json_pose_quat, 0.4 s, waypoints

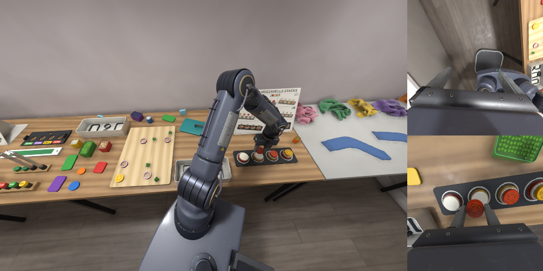R -168 -575 858, 1 1 -100, -93 -36 -1, 43. L 333 270 1249, 0 0 -100, 0 -100 0, 110. Base. Head -70 52. Camera -5 -72 1523, 21 -58 -79, -94 -34 0
{"right": {"position": [-0.168, -0.575, 0.858], "rotation": [0.005, -0.824, 0.567, 0.000], "gripper": 0.043}, "left": {"position": [0.333, 0.270, 1.249], "rotation": [0.000, -1.000, 0.000, 0.001], "gripper": 0.110}, "base": [0.000, 0.000, 0.000], "head": [-1.224, 0.907]}

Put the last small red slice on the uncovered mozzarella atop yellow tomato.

{"right": {"position": [-0.182, -0.578, 0.843], "rotation": [0.001, -0.824, 0.566, -0.002], "gripper": 0.042}, "left": {"position": [0.334, 0.270, 1.249]}, "head": [-1.222, 0.906]}
